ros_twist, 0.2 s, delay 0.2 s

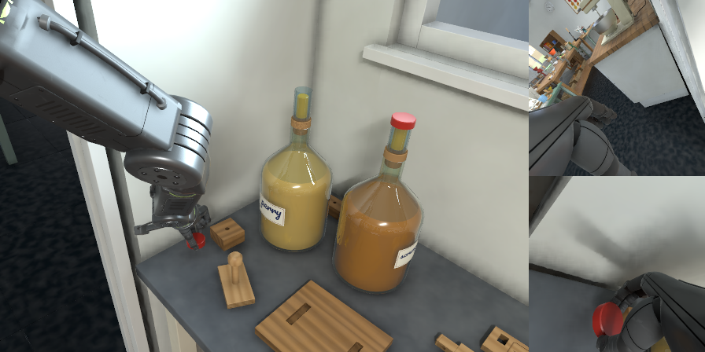R 488 -235 45, 9 -22 -97, 93 37 0, 37, tips 13 13 104, 20 63 105, 5 63 105, -8 34 52, -18 34 47. L 368 181 359, 0 0 -100, -100 0 0, 81, tips 13 10 103, 18 -89 104, 3 -90 105, -11 -90 102, -24 -88 86. Base. Camera -149 -579 714, 79 23 -57, 30 -95 3

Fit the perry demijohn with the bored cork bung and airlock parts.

right_twist: {linear: {x: -0.005, y: -0.001, z: 0.238}, angular: {x: 0.00, y: 0.00, z: 0.00}}
right_gripper: {position: 0.021}
right_thumb: {thumb_x: 0.000, thumb_y: 0.000, thumb_z: 0.000}
right_index: {index_x: 0.000, index_y: -0.007, index_z: -0.004}
right_middle: {middle_x: 0.000, middle_y: 0.000, middle_z: 0.000}
right_ring: {ring_x: 0.000, ring_y: 0.000, ring_z: -0.006}
right_little: {little_x: -0.001, little_y: 0.000, little_z: -0.007}
left_twist: {linear: {x: 0.000, y: 0.000, z: 0.000}, angular: {x: 0.00, y: 0.00, z: 0.00}}
left_gripper: {position: 0.081}
left_thumb: {thumb_x: 0.000, thumb_y: 0.000, thumb_z: 0.000}
left_index: {index_x: 0.000, index_y: 0.000, index_z: 0.000}
left_middle: {middle_x: 0.000, middle_y: 0.000, middle_z: 0.000}
left_ring: {ring_x: 0.000, ring_y: 0.000, ring_z: 0.000}
left_little: {little_x: 0.000, little_y: 0.000, little_z: 0.000}
cmd_vel: {linear: {x: 0.000, y: 0.000}, angular: {z: 0.00}}
